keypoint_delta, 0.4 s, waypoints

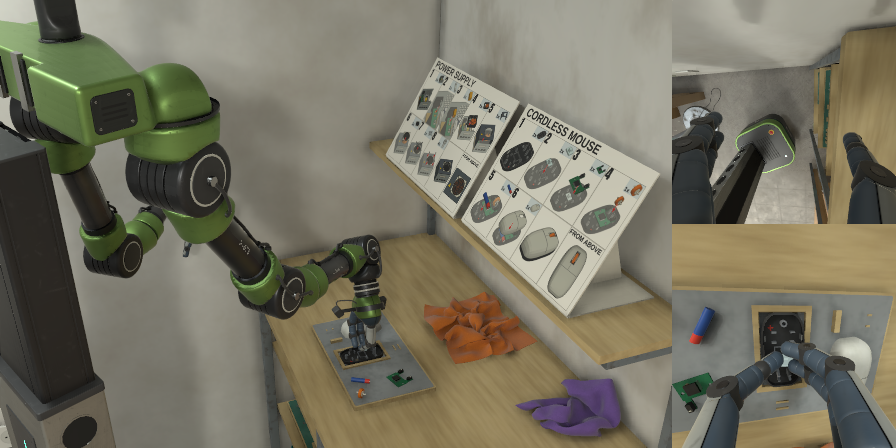R 32 1069 1457, -13 98 13, -40 -17 90, 0, tips 0 -9 145, 12 5 146, -12 11 148. L -362 980 1776, -10 99 -2, 98 10 16, 126, tips 0 75 145, 12 -74 147, -12 -74 147. Camera 1972, -1 46 89, 100 3 0

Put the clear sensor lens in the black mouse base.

R500501501494500501498501493t500504499i500500500m500495498 L500500500
